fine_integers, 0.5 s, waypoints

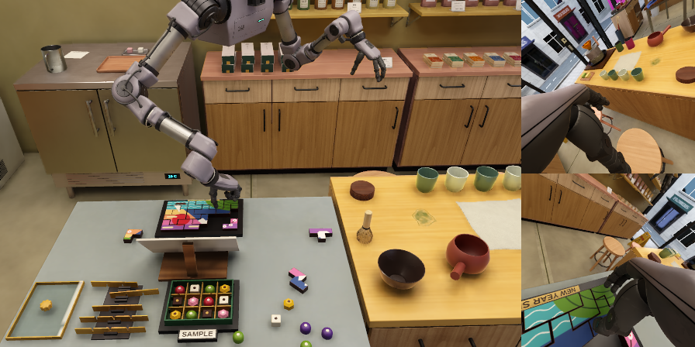R 237 -395 50, -1 -1 -100, 29 96 -1, 55, tips 15 12 125, 24 82 126, 5 82 126, -11 40 66, -27 38 59. L 419 321 311, 0 0 -100, -100 0 0, 96, tips 15 12 123, 26 -105 124, 5 -106 125, -16 -106 122, -40 -102 103. Base. Camera 995 -1250 953, -47 67 -57, 82 57 -1
23739,-39509,5022,-4587,-31036,100,5542,1478,1162,12469,2368,8208,12551,500,8199,12553,-1130,3995,6571,-2710,3785,5923,41910,32055,31089,22256,-22169,-57,9600,1503,1200,12308,2592,-10543,12443,500,-10620,12530,-1612,-10633,12168,-3972,-10203,10318,0,0,0

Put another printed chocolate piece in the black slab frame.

22255,-41756,5022,-16130,-26980,55,5586,1473,1191,12468,2351,8227,12551,500,8176,12557,-1139,3974,6572,-2742,3798,5875,41891,32073,31070,22271,-22176,-74,9600,1500,1197,12309,2592,-10542,12444,500,-10619,12530,-1612,-10633,12168,-3972,-10202,10319,10,-13,0
